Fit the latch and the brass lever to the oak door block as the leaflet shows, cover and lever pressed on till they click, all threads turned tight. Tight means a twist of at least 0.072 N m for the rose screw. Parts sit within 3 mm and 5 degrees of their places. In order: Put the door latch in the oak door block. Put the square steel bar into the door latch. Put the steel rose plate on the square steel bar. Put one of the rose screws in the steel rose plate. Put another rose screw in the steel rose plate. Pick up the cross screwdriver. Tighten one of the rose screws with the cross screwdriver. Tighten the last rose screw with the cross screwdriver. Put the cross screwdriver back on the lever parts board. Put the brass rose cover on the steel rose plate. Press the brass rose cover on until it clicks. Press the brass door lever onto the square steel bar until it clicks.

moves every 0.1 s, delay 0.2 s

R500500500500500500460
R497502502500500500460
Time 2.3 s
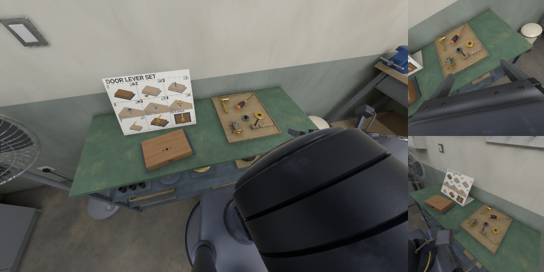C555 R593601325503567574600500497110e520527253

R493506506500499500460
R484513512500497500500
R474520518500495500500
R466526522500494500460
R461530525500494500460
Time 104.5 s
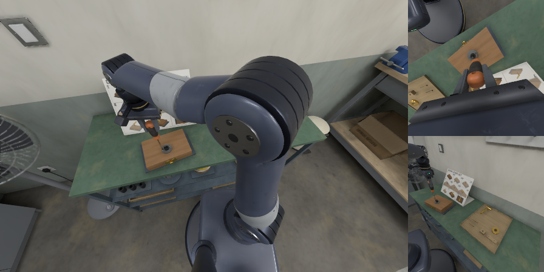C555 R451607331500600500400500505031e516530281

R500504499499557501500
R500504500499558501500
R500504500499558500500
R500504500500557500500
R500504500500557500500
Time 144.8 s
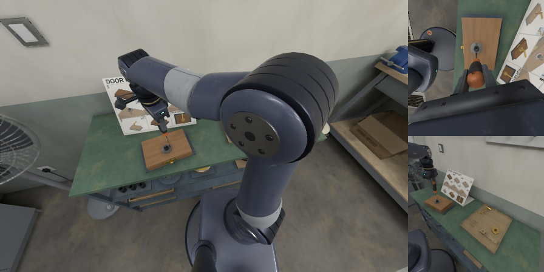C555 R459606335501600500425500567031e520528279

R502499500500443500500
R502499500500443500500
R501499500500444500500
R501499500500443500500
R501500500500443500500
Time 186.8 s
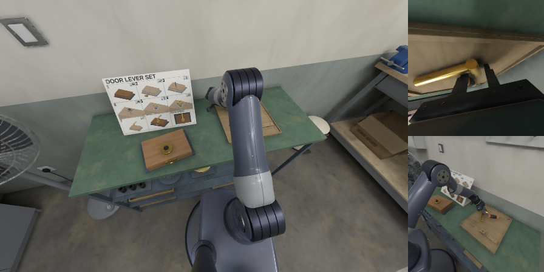C555 R541657418551574544435499576038e526558330

hold
hold
hold
hold
hold
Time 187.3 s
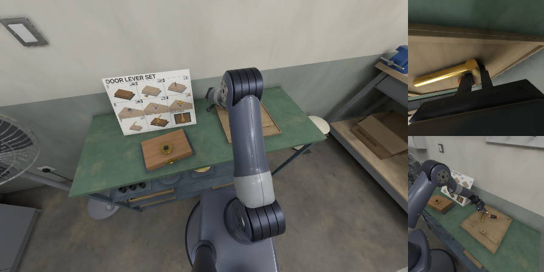C555 R541657418551574545435499576021e526558330

hold
R501498499500500503500
R500497499499500507500
R500495499498500513500
R500494499497499518500
R500493498496498520500
R499493498495497520500
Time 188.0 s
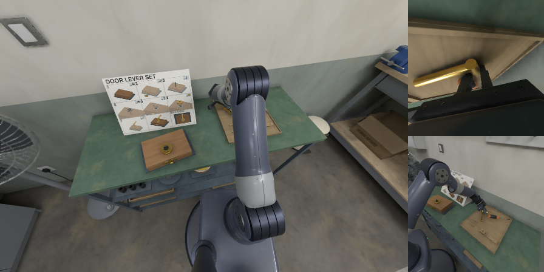C556 R541657418540581543435492576021e528556329

R499493498494496520500
R499492498494496520500
R498492498493495521500
R498492497492493523500
R497492496492491524500
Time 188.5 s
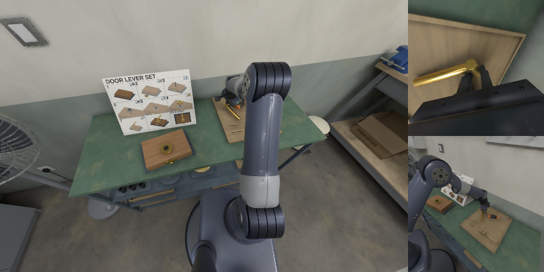C556 R540654417504594535438475574021e539552326

R494489494492489522500
R486481488492483515500
R479475481493477506500
R476473476495474498500
R475475473495474494500
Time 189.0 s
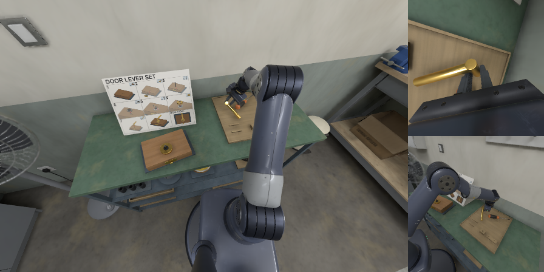C556 R535647413465592517433463564021e548555329

R476477472495475491500
R477480471495475489500
R477482470495475488500
R477484470495475488500
R475487470495475488500
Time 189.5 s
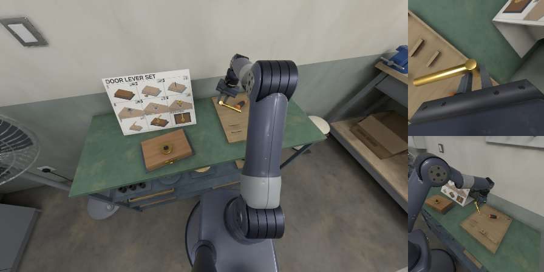C556 R522636399475597494406478527020e540550324

R474490469494475489500
R473493469494475490500
R472495470494475490500
R471496470493475490500
R471497470493475491500
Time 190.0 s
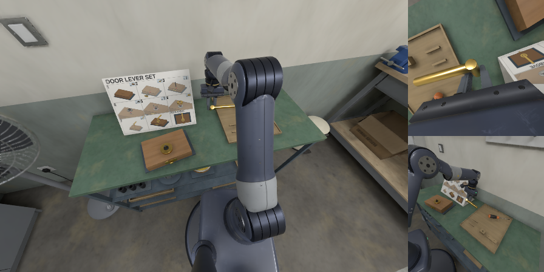C555 R508631384501598479402497481020e528546319

R471497470494476491500
R471496469494475491500
R472495469494475491500
R472494470495475491500
R473494471496475491500
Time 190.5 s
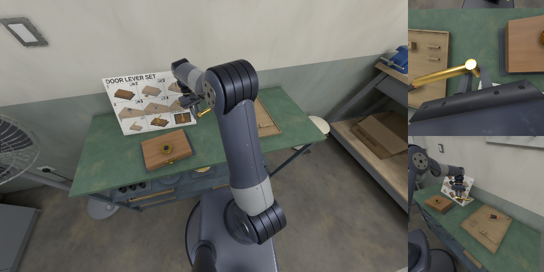C555 R492630367529592475423508437020e514546313

R473494471496475491500
R474494473496476491500
R475494474496476491500
R476495475496475492500
R476496476496474492500
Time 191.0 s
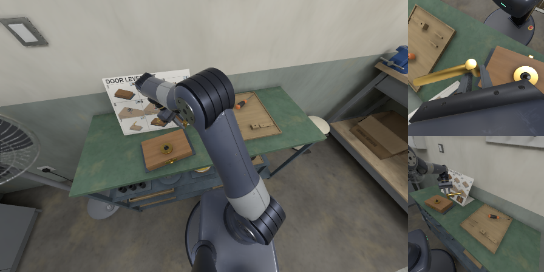C555 R477628352554584488462511408020e501546305

R476497477497475491500
R476498478497475491500
R477500478497476491500
R479502480498478492500
R482507483498480493500
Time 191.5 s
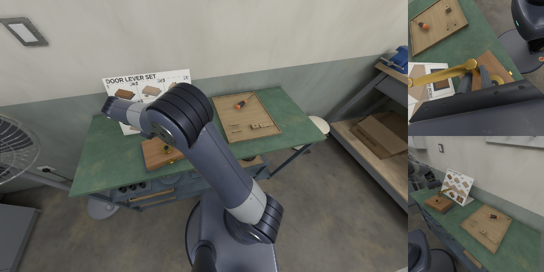C555 R463627340567574512511506401021e490547294

R486511487499485494500
R492514493500491497500
R497513497500497499500
R500507499
R500503500
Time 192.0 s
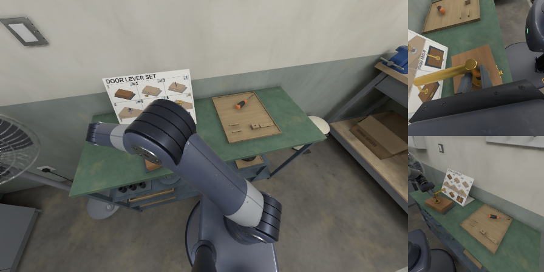C555 R456633333568567529539500408020e483550287

R501500500501500501500
hold
hold
hold
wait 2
R501498500
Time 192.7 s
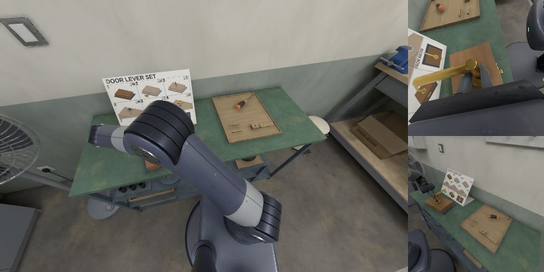C555 R456634333568567529539500408020e482551288

hold
hold
R501499500
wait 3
R501499500
R501501501501499499500
R502503501
R501503500
R501502499
R501503499
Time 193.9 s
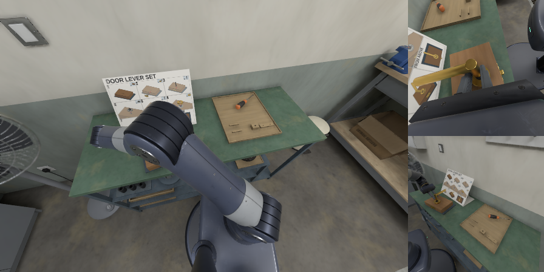C555 R456636334569567529540500408021e481552288

R501503500
R500503500
R500503500
R501504499
R501504499
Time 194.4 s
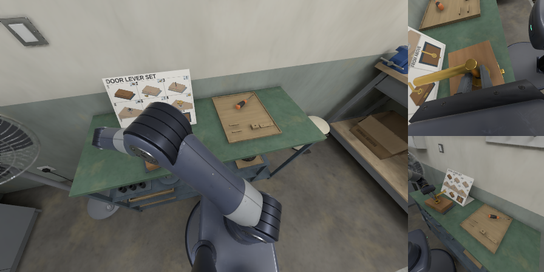C555 R456638334569567529540500408021e480552288

R501503500500500500500
R500501500
hold
R501500500
hold
hold
